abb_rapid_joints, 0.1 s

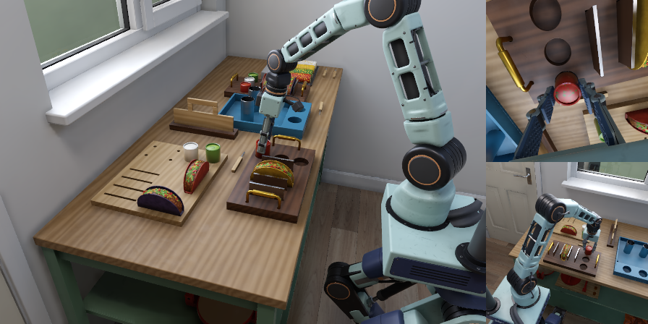R joints 30 24 -1 105 6 44 -34, 475 -239 75, 14 0 -99, 2 100 0, 47. Torso joints 220. Base. Camera 256 840 707, 22 -81 -54, -96 -27 2
MoveAbsJ [30.0,24.4,-0.6,105.2,6.2,43.6,-33.7], vmax, fine, tool0;
g_MoveTo 47.1;
Set_torso [220.5];
Set_base [0.0,0.0,0.0];

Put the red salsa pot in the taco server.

MoveAbsJ [30.1,24.8,-0.5,105.6,6.3,42.7,-33.8], vmax, fine, tool0;
g_MoveTo 43.8;
